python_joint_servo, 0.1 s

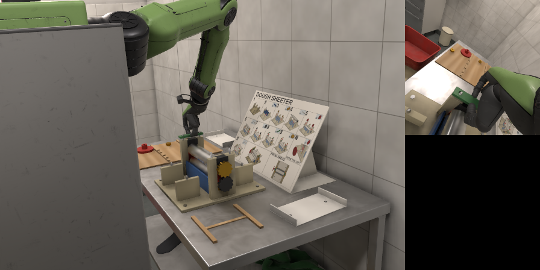R joints -56 118 90 -2 122, 489 -488 152, -2 0 -100, 100 -7 -2, 6, tips 18 32 106, 19 60 108, 7 45 63, -10 43 56. Torso joints 826. Base. Camera -685 22 533, 87 -41 -28, -44 -89 -6
arm.servo_j([-0.974, 2.064, 1.563, -0.036, 2.124])
arm.gripper.move(0.006)
arm.move_thumb(0.018, 0.032, 0.106)
arm.move_index(0.019, 0.060, 0.108)
arm.move_middle(0.007, 0.045, 0.063)
arm.move_ring(-0.010, 0.043, 0.056)
torso.move(0.826)
base.move(0.000, 0.000, 0.000)

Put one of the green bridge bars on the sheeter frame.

arm.servo_j([-0.970, 2.061, 1.566, -0.037, 2.120])
arm.gripper.move(0.000)
arm.move_thumb(0.019, 0.035, 0.104)
arm.move_index(0.020, 0.053, 0.105)
torso.move(0.817)
